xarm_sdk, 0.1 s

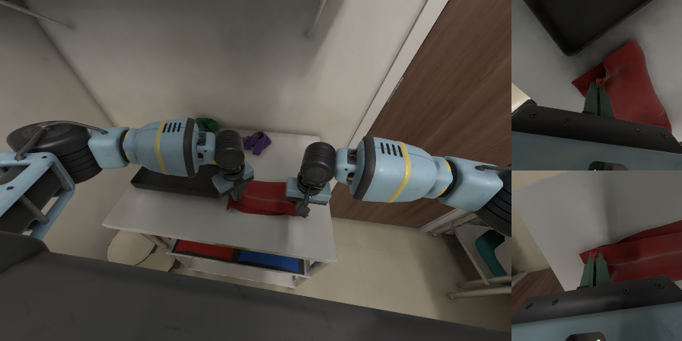R 450 -88 33, -1 0 -100, 2 100 0, 2. L 466 118 33, 1 0 -100, 70 -71 0, 2. Base. Head 8 50. Camera 177 11 517, 64 9 -76, 15 -99 0
right.set_servo_cartesian([450.4, -88.0, 32.8, 179.9, -0.4, 179.0])
right.set_gripper_position(15)
left.set_servo_cartesian([466.0, 117.6, 32.9, 179.9, -0.3, 44.8])
left.set_gripper_position(15)
base.move(0.0, 0.0, 0.0)
head.move(8.4, 49.6)

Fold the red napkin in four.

right.set_servo_cartesian([450.9, -87.9, 31.7, 180.0, -0.4, 179.2])
right.set_gripper_position(0)
left.set_servo_cartesian([463.2, 118.7, 32.9, 179.9, -0.4, 45.0])
left.set_gripper_position(0)
base.move(0.0, -0.1, 0.0)
